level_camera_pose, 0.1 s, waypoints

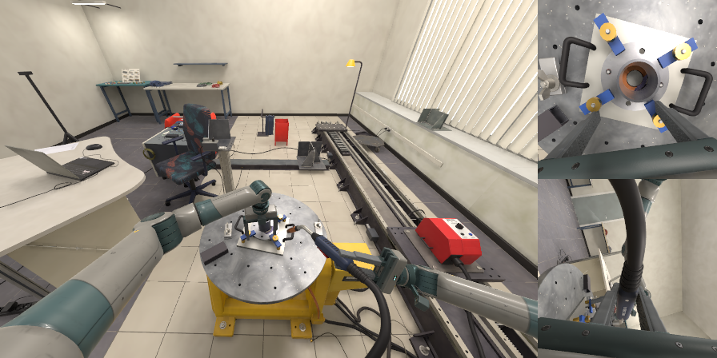R 222 525 304, -97 -16 17, 20 -93 32, 34. L -36 689 519, 0 100 0, 99 0 17, 111. Base. Head 0 35. Camera 751, 0 58 81, 100 0 0
R555631326403484517520407532034 L491672380500600500599500517111 B500500500 E500500

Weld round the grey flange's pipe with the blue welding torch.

R555631326403482517522408533024 L487672381500600500599500485111 E501500
